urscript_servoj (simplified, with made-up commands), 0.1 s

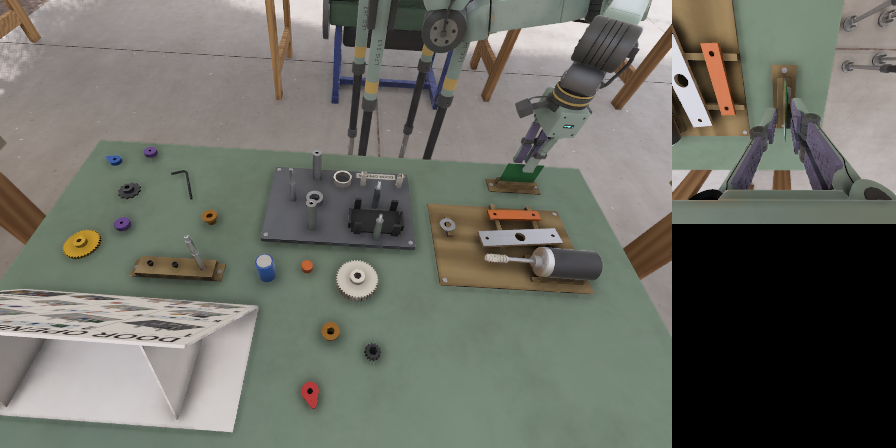R joints -70 108 79 113 70 93 55, 651 79 924, 0 0 -100, -99 17 0, 18. Torso joints 607. Base. Camera 1137 -429 1411, -59 11 -80, 14 99 4
servoj([-1.2227, 1.8773, 1.3791, 1.9715, 1.2161, 1.6246, 0.9561])
rq_move(217)
set_torso([0.607])
set_base([0.000, 0.000, 0.0000])

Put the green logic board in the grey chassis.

servoj([-1.2231, 1.8625, 1.3994, 1.9850, 1.2374, 1.6080, 0.9503])
